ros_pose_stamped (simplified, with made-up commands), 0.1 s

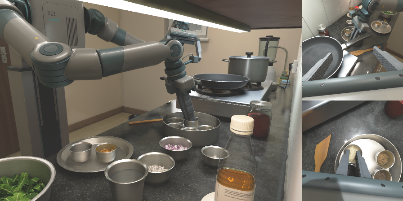R 732 32 37, 21 27 -94, 79 -61 0, 19. L 610 249 248, 38 -70 -61, -80 -58 16, 128. Camera 992 -674 300, -50 83 -26, 86 52 0
right_pose: {position: {x: 0.7320, y: 0.0323, z: 0.0366}, orientation: {x: -0.883, y: -0.435, z: -0.158, w: 0.075}}
right_gripper: {position: 0.0192}
left_pose: {position: {x: 0.6096, y: 0.2492, z: 0.2483}, orientation: {x: 0.813, y: -0.377, z: 0.356, w: 0.262}}
left_gripper: {position: 0.1280}

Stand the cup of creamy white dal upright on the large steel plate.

right_pose: {position: {x: 0.7311, y: 0.0321, z: 0.0523}, orientation: {x: -0.883, y: -0.435, z: -0.158, w: 0.075}}
right_gripper: {position: 0.0231}
left_pose: {position: {x: 0.6096, y: 0.2491, z: 0.2484}, orientation: {x: 0.813, y: -0.378, z: 0.357, w: 0.262}}
